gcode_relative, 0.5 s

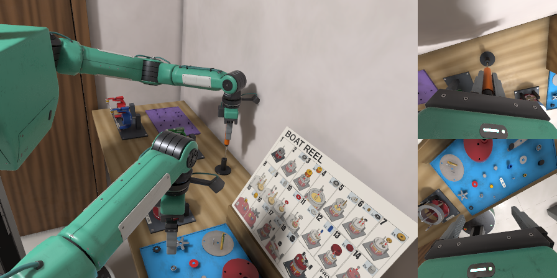R 518 -257 998, 0 0 -100, 0 -100 0, 110. L 706 240 969, 2 0 -100, -7 -100 -1, 19. Base. Camera 530 -764 1536, 9 86 -50, 100 -6 8

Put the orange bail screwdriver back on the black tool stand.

T2 G91 G1 X-0.5 Y0.0 Z-8.2 A0.0 B0.0 C0.0 S0.0
